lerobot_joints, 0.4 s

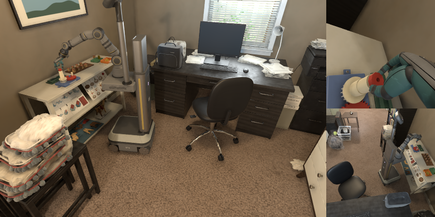R joints -12 22 -2 94 24 31 -35, 565 141 955, 0 0 -100, 88 48 0, 13, tips 12 22 104, 13 59 105, 6 37 55. Torso joints 497. Base. Camera -591 1683 1644, 11 -82 -56, -99 -13 0
{"j1.pos": -12.2, "j2.pos": 22.2, "j3.pos": -2.0, "j4.pos": 93.5, "j5.pos": 23.8, "j6.pos": 30.7, "j7.pos": -35.2, "grip.pos": 16, "thumb_x.pos": 12.3, "thumb_y.pos": 22.2, "thumb_z.pos": 103.6, "index_x.pos": 13.0, "index_y.pos": 58.7, "index_z.pos": 105.3, "middle_x.pos": 5.6, "middle_y.pos": 36.6, "middle_z.pos": 55.4, "t1.pos": 497.3, "forward.pos": 0.0, "left.pos": 0.0, "turn_left.pos": 0.0}

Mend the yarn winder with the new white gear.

{"j1.pos": -29.1, "j2.pos": 21.2, "j3.pos": -17.2, "j4.pos": 96.0, "j5.pos": 8.4, "j6.pos": 26.7, "j7.pos": -2.0, "grip.pos": 0, "thumb_x.pos": 14.3, "thumb_y.pos": 38.9, "thumb_z.pos": 98.6, "index_x.pos": 15.6, "index_y.pos": 38.4, "index_z.pos": 99.0, "middle_x.pos": 5.6, "middle_y.pos": 37.6, "middle_z.pos": 53.2, "t1.pos": 497.3, "forward.pos": -0.1, "left.pos": 0.0, "turn_left.pos": 0.0}
